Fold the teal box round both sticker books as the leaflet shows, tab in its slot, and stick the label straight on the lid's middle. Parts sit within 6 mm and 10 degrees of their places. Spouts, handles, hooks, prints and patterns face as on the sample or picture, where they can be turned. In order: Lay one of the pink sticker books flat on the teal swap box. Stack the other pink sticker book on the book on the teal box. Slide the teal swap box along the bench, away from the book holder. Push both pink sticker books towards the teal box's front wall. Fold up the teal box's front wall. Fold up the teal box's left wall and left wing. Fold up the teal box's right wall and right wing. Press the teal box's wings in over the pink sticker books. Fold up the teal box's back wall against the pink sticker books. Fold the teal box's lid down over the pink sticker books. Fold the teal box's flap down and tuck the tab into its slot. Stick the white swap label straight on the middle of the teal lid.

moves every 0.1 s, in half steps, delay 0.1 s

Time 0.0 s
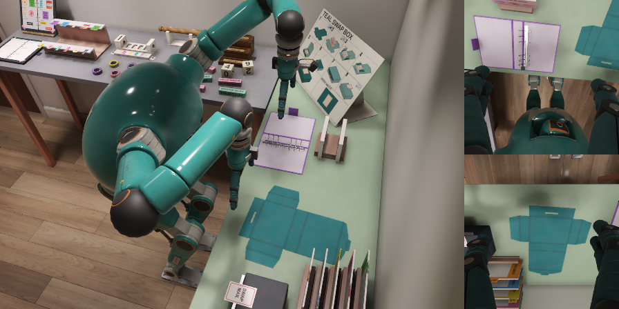C547 R498696410500600500527500596126t500425646i512574647m488574647e448653357 L532681476500600500474500404126t500575645i512426647m488426647e528638550

hold
R500496500 L500494500
R500484500e508500497 L498482501e512506497
R498468501499500498500e511492495 L498468501499500498500e517502493
R498456501e509480496 L500456500e513488494
R498446501e507472500 L498446501e506476491
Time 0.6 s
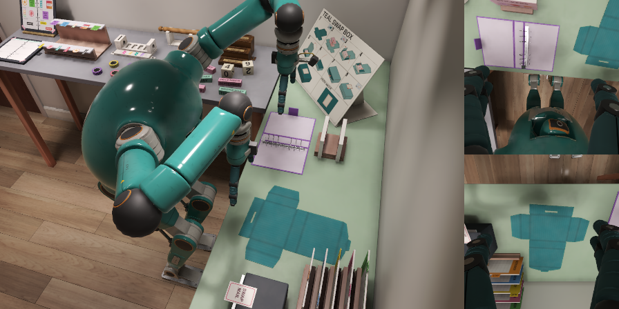C547 R498691410501600500527500596126t500425646i512574647m488574647e449652356 L532676476500600499474499404126t500575645i512426647m488426647e530638549

R498442501e506468501 L498442501e499470491
R500454500500500500500e501468502 L498454501501500497500e498470494
R500458500499500498500e499466503 L498456501e495468496
R500458500e497466502 L497458499e493466497
R498460501e497466502 L497460499e492466498
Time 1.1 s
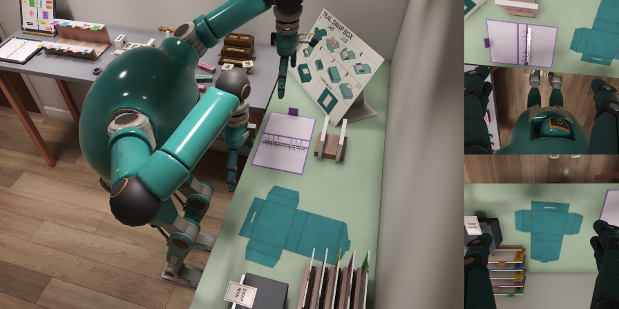C547 R497677411502600500527500596126t500425646i512574647m488574647e450643357 L532662476502600499473500404126t500575645i512426647m488426647e529631547

R498458501e495462503 L500458500e487462499
R498456501e493462504 L500456500e486460500
R500458500e493462504 L498460501e483460499
R502464499e493468507 L500464500e481466500
R502474499e497480507 L503474501e483476497
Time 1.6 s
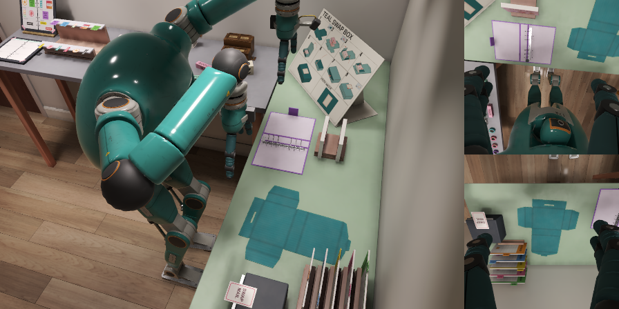C547 R497666411502600500527500596126t500425646i512574647m488574647e449633358 L531650476502600499473500404126t500575645i512426647m488426647e526620547

R504484499501500502500e497488509 L506484498499500503500e482482495
R504498499502500503500e500500507 L509500499501500504500e488496496
R504506499e505508504 L506510498
R502510499499500503500
hold
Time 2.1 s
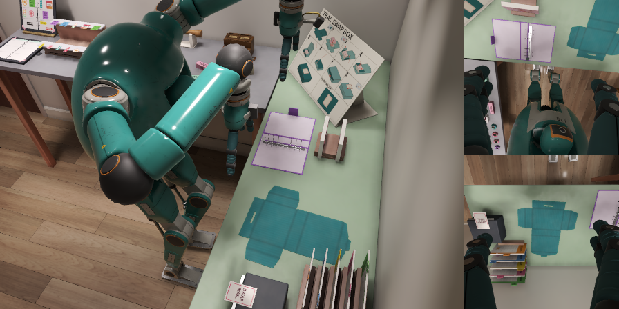C547 R498664410499600501527499596126t500425646i512574647m488574647e449631360 L532649476499600500473500404126t500575645i512426647m488426647e522617546

hold
hold
B499498500
B498494499
B497488498
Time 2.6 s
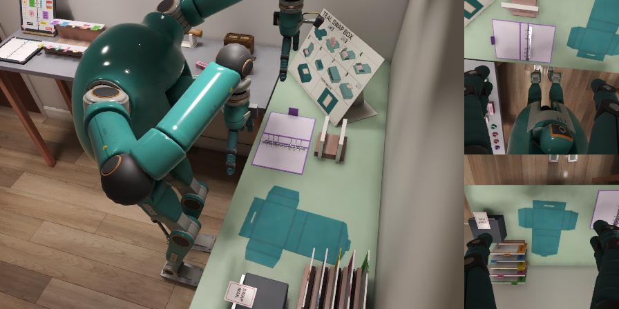C547 R497664410500600500527500596126t500425646i512574647m488574647e449631360 L532649476499600500473500404126t500575645i512426647m488426647e522617546

R498498497 B495483498
B493478497
B492473497
B491469496
B490467496
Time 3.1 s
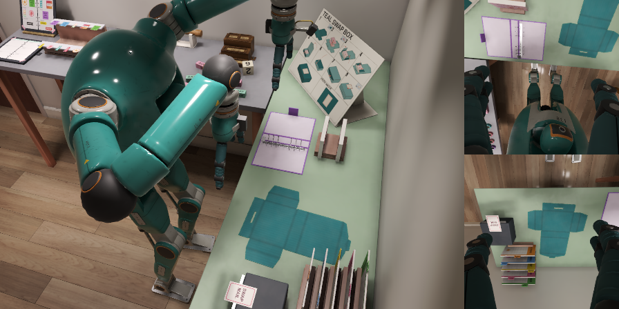C547 R491663400500600500528500596126t500425646i512574647m488574647e443631351 L526648465500600500472500404126t500575645i512426647m488426647e517617536

B490465496
B489464496
B489464495
B489465495
B490467496
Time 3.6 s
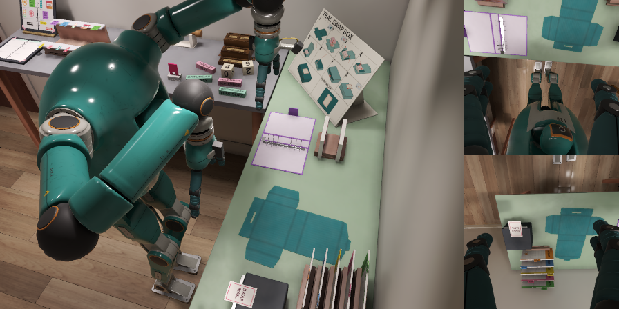C547 R478664381500600500529500596126t500425646i512574647m488574647e430631334 L514648446500600500471500404126t500575645i512426647m488426647e508617518

B491469496
B492471496
B493476497
B494480498
B496486498
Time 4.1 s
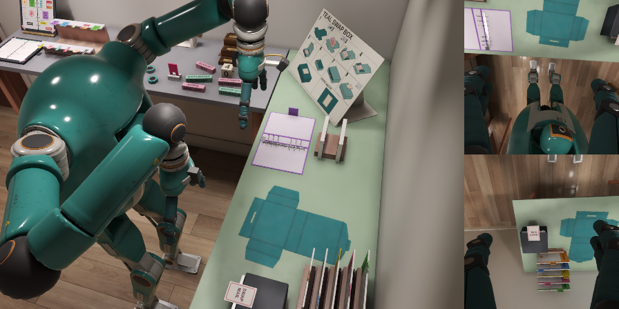C547 R468664366500600501531499595126t500425646i512574647m488574647e419631319 L505648430500600500469500405126t500575645i512426647m488426647e499617502

B497491499
hold
hold
hold
E508509
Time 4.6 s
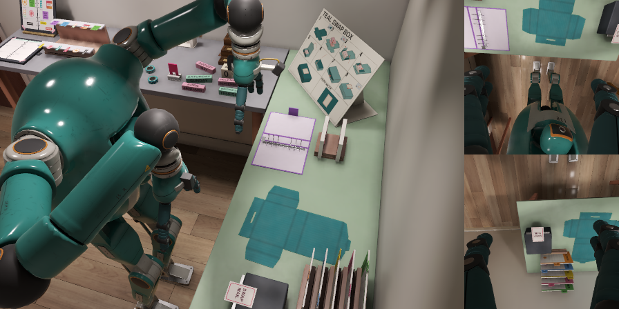C547 R466663364500600500531500595126t500425646i512574647m488574647e416631315 L504648428500600500469500405126t500575645i512426647m488426647e497617498

E531532
L499500498 E562564
R500500500 E588591
E598602
E587590
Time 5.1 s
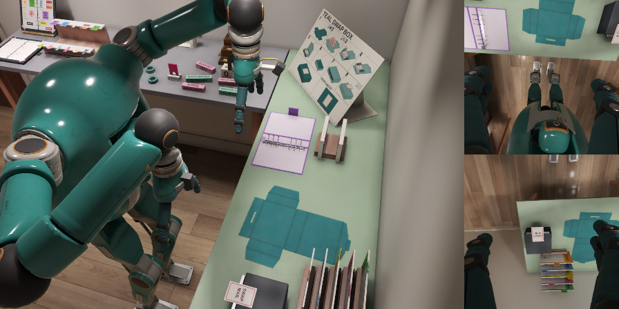C547 R466663364500600500531500595126t500425646i512574647m488574647e416631316 L504648428500600500469500405126t500575645i512426647m488426647e497617498

E558560
hold
hold
hold
hold
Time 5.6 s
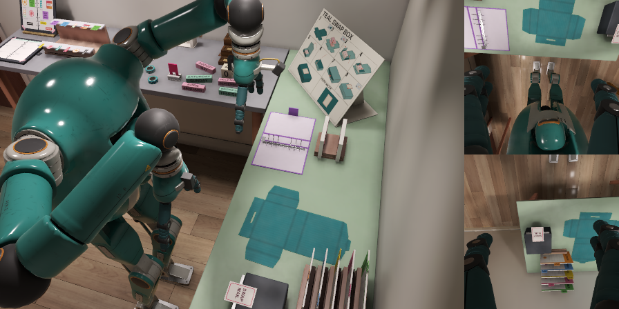C547 R466663364500600500531500595126t500425646i512574647m488574647e416631316 L504648428500600500469500405126t500575645i512426647m488426647e497617498

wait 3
Lt500504498i500496498m500496498
Lt500513492i500487493m500487493
Lt500521485i500478487m500478487
Lt500523483i500477485m500477485
Lt500515487i500483488m500483488
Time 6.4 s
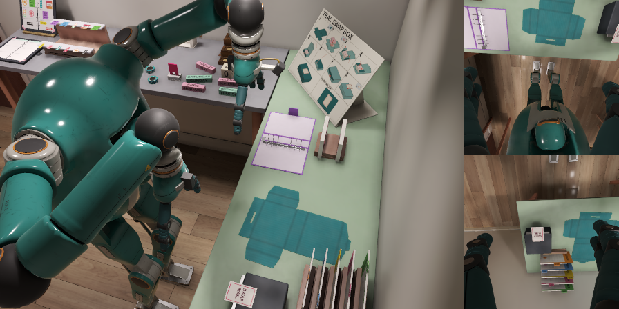C547 R466663364500600500531500595126t500425646i512574647m488574647e416631316 L504648428500600500469500405126t500591635i512410638m488410638e497617498

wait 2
Li500499499m500499499
hold
L500502498
L497506494496498502500
L493514491493494507500
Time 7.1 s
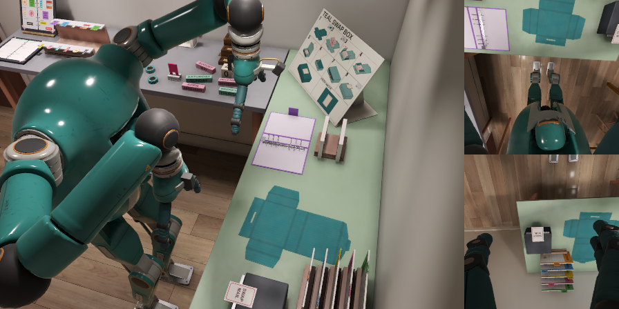C547 R466663364500600500531500595126t500425646i512574647m488574647e416631316 L504648428500600500469500405126t500601626i512398629m488398629e497617498

L490520485491492511500
L486526479488488517500
L483528472484484522500
L479532468480480524500e515546509
L472534465479476530500e517554510
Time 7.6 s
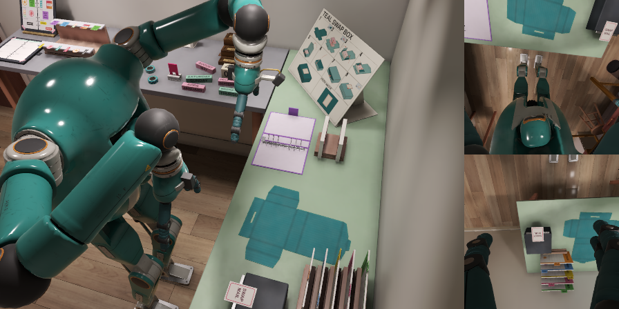C547 R466663364500600500531500595126t500425646i512574647m488574647e416631316 L500654423488599489479487403126t500601626i512398629m488398629e499623499

L468532463478472536500e515560513
L468528461478468542500e516566514
L466520459477464549500e512568519
L468520459478460557500e510578523
L472506463480458560500e505580526
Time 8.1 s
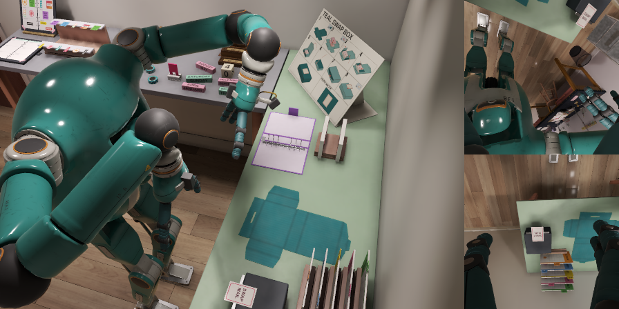C547 R466664364500600500531500595126t500425646i512574647m488574647e416631316 L491662411461584464515467407126t500601626i512398629m488398629e503639503

L478500466481454568500e501586528
L487490469484452576500e495590533
L500482476486452582500e489592533
L513476485487452590500e482596538
L530472495487454594500e476596541
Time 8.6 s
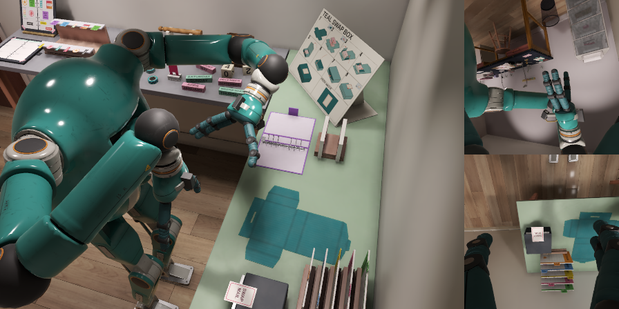C547 R466663364500600500531500595126t500425646i512574647m488574647e416631316 L486659402441542431570484431126t500601626i512398629m488398629e503662510

L547474505488456600500e468596543
L562480518488458604500e460592544
L578486532489460606500e451590547
L591496547487464608500e445586548
L601510560485466608500e438582546
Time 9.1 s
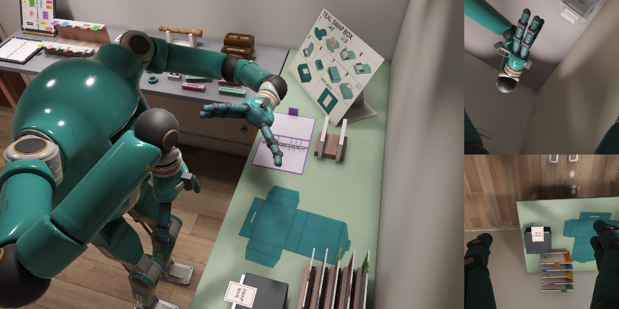C547 R466663364500600500531500595126t500425646i512574647m488574647e416631316 L501651404463486408575554462126t500601626i512398629m488398629e493686523

L606526574481466608500e433576549
L603540586477468605500e428568547
L600558598474470601500e424562546
L595568607472470597500e422554544
L584578614469470592500
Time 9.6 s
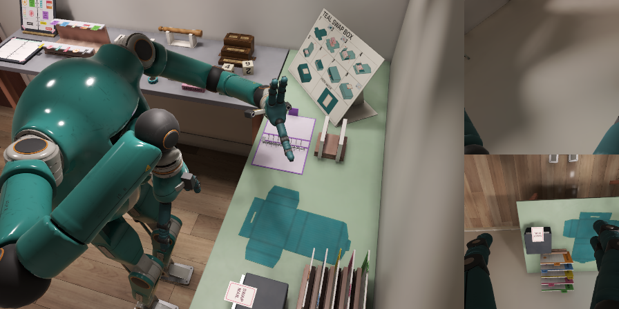C547 R466663364500600500531500595126t500425646i512574647m488574647e416631316 L530659425522460411506592461126t500601626i512398629m488398629e475705536

L570588619467470586500
L556594619468470580500
L542596618467470574500
L528594618467470568500e427518532
L515590611468470560500e433510531
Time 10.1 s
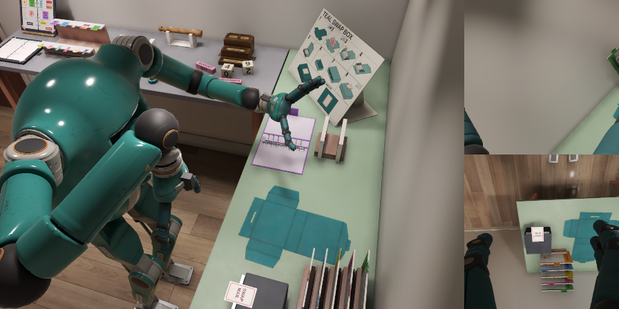C547 R466663364500600500531500595126t500425646i512574647m488574647e416631316 L549683457571475434457559432126t500601626i512398629m488398629e454715547

L507582604471470551500
L499576593474472545500
L494568583478474540500e452502519
L489558571481478534500e460498520
L488546560485480526500e467498515
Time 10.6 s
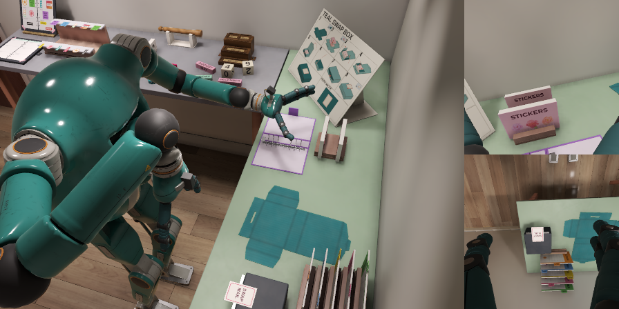C547 R466663364500600500531500595126t500425646i512574647m488574647e416631316 L552706485591501458459517411126t500601626i512398629m488398629e438716554

L489540547486484520500e473500511
L492524535489488513500e481498506
L494518521495492511500e488500503
L497506508
hold
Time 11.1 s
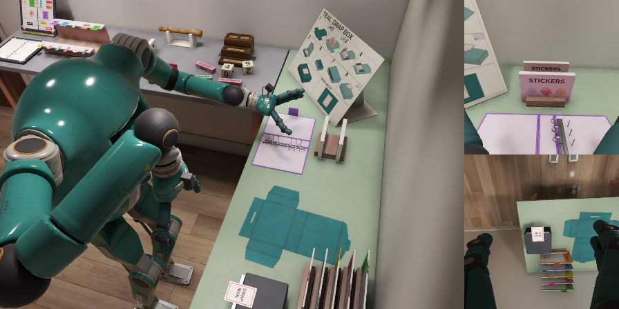C547 R466663364500600500531500595126t500425646i512574647m488574647e416631316 L549716497594513470469500405126t500601626i512398629m488398629e432716557

hold
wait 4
L500500498
hold
hold
Lt500500501i500501501m500501501
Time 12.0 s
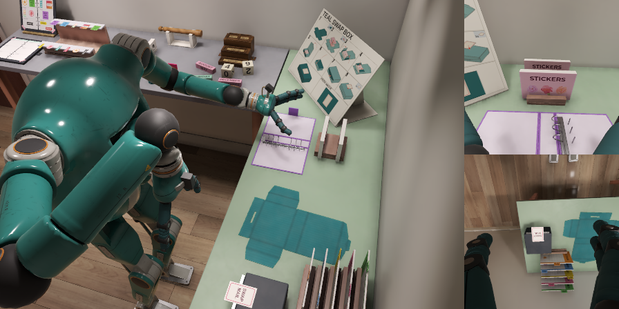C547 R466663364500600500531500595126t500425646i512574647m488574647e416631316 L549716497594514470470500405126t500601626i512398629m488398629e431716557

L502506498t500499501
L504512498t500495504i500504503m500504503
L506514497t500495504i500505503m500505503
L506512499t500495504
L506512499t500496504i500504502m500504502
L506512497t500496503i500504502m500504502
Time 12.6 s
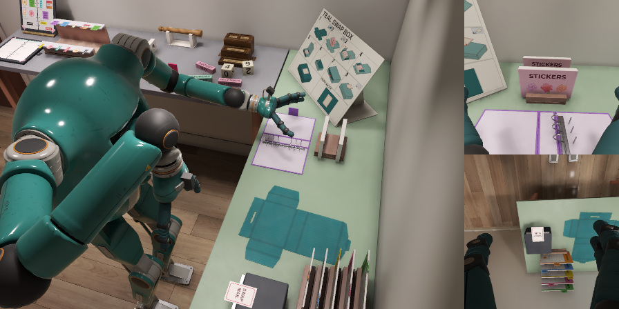C547 R466663364500600500531500595126t500425646i512574647m488574647e416631316 L550719496594514470470500405126t500597630i512403632m488403632e431718555

L506514497t500496503i500505502m500505502
L506514499t500496503i500504502m500504502
L506512499t500497503i500505503m500505503
L504512500t500497503i500505504m500505504
L504514498t500497503
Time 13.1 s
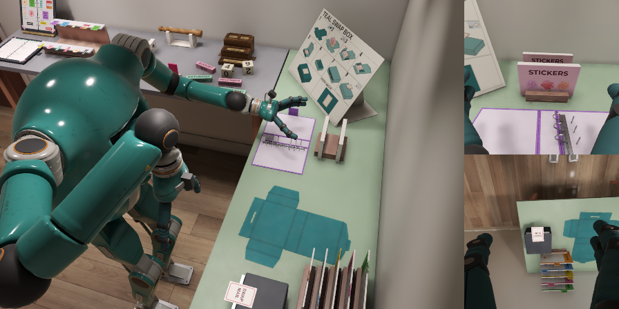C547 R466663364500600500531500595126t500425646i512574647m488574647e416631316 L552722496594514470470500405126t500591635i512409636m488409636e432719553

L506514497t500495503i500504503m500504503
L506514499t500494504i500505504m500505504
L506514499i500505503m500505503
L506512497t500496503i500505504m500505504
L504510498t500496503i500505503m500505503
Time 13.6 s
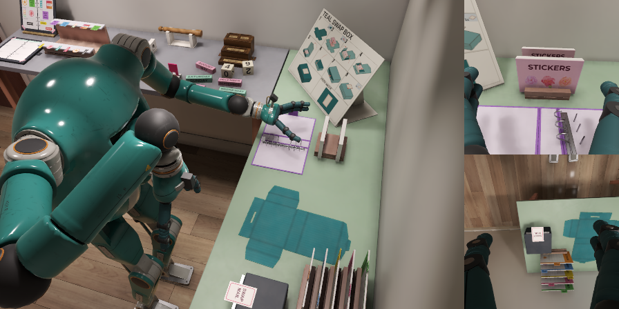C547 R466663364500600500531500595126t500425646i512574647m488574647e416631316 L553726495594514470469500405126t500584640i512416641m488416641e432721550

L502508500t500497501i500503501m500503501
L500502500498500500500t500490505i500509504m500509504
Lt500498500i500503501m500503501
L500500500t500495502i500505502m500505502
L504502498t500504499i500497499m500497499
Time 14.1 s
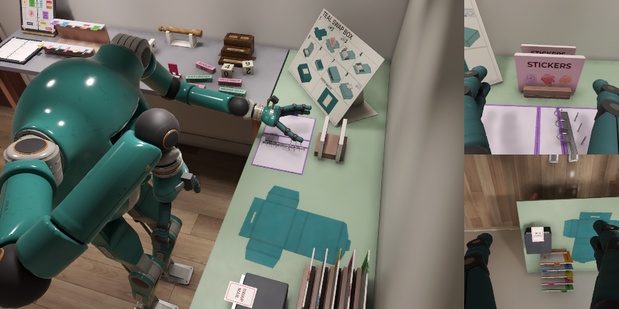C547 R466663364500600500531500595126t500425646i512574647m488574647e416631316 L553727495594514470470499405126t500576644i512424645m488424645e432722549

L515508488
L528514479
L541520470t500501499
L551520465500498500500t500498500i500501500m500501500e548510459
L550514473e547504467
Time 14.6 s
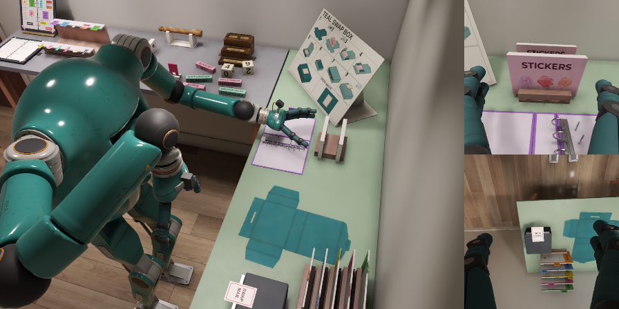C547 R466663364500600500531500595126t500425646i512574647m488574647e416631316 L559730491594513470469499405126t500580643i512422644m488422644e437724544

L539506484t500497502i500503502m500503502e536498478
L525502491t500494503i500502501m500502501e523498488
L514498497t500498501i500501501m500501501
Lt500495502i500503501m500503501
Lt500491503i500507503m500507503
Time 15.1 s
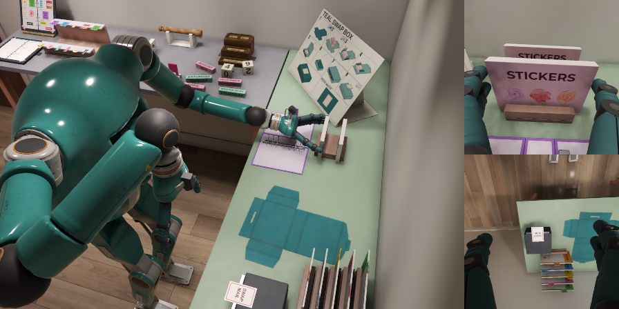C547 R466664364500600500531500595126t500425646i512574647m488574647e416631316 L568732486595513470470499405126t500575645i512424646m488424646e445724538

L500500500t500499501i500501501m500501501
Lt500502499i500501500m500501500
Lt500500499i500502501m500502501
Lt500492502i500508502m500507502
Lt500484505i500513504m500512504
Lt500483505i500514504m500514504
Lt500483504
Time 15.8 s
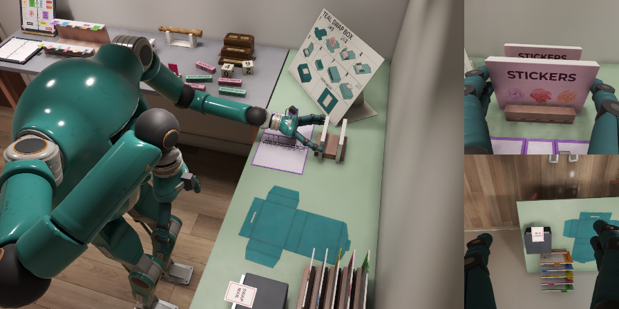C547 R466663364500600500531500595126t500425646i512574647m488574647e416631316 L568732486595513471470500405124t500571647i512429647m488429648e446724538

Lm500513503
hold
Li500514503
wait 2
R502516502508500495500 L500482500
R504534504513500493500 L498460500
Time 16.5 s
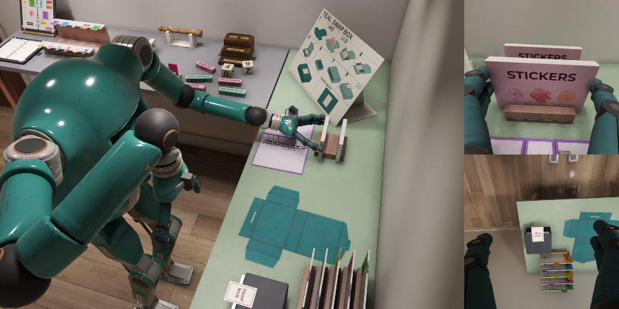C547 R466664364500600501531499595126t500425646i512574647m488574647e416631316 L568732486595514471470499405124t500570647i512430647m488430648e446724538

R504546504519502490500 L492440501502500504500
R506552503521502488500 L486436503503500512500
R506550503519500488500 L481442506506500521500
R506546503519500490500 L476456504509502529500e543422568
R506544503519500490500 L479474496511502533500e549424551
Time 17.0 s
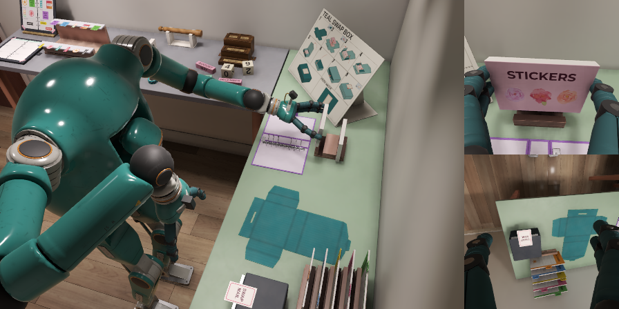C547 R468676366510598518530480593126t500425646i512574647m488574647e406637311 L565718488592526471470500405124t500570647i512430647m488430647e451715549

R506546503519502490500 L484490486511502533500e553436527
R504546504517502490500 L483498470511502533500
R504542504517500490500 L479498456511500533500
R504540504517500490500 L474500442512500535500
R504540504515502490500 L471504431510502535500
